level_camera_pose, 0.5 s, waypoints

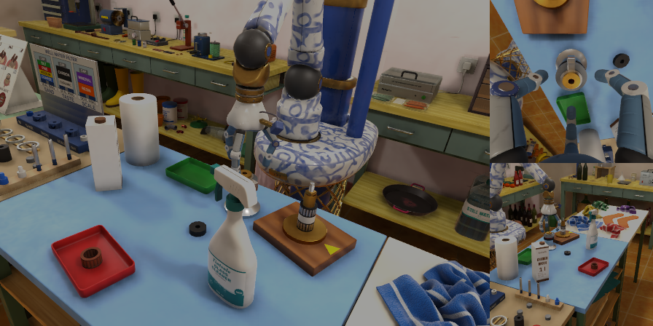R 24 373 712, 0 100 0, -99 0 -16, 81, tips 0 -49 147, 42 24 147, -42 24 147. Base. Camera 502, 3 47 88, 100 -6 0
R506593428500600500401500484081t500500500i500500500m500500500 B500500500

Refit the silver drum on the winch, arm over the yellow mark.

R506616428500600500401500484082
